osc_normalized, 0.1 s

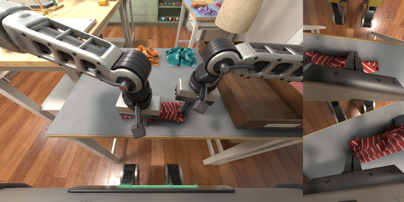R 328 -117 18, 0 13 -99, 11 99 13, 2. L 281 28 14, 0 -4 -100, 14 99 -4, 2. Base. Head 0 53. Camera 114 0 351, 61 0 -80, 0 -100 0

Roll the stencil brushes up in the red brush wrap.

[-0.001, 0.003, 0.033, -0.007, 0.007, 0.000, 0.97, 0.011, 0.017, 0.039, 0.000, 0.000, 0.000, 0.92, 0.000, 0.000, 0.000, 0.000, 0.000]
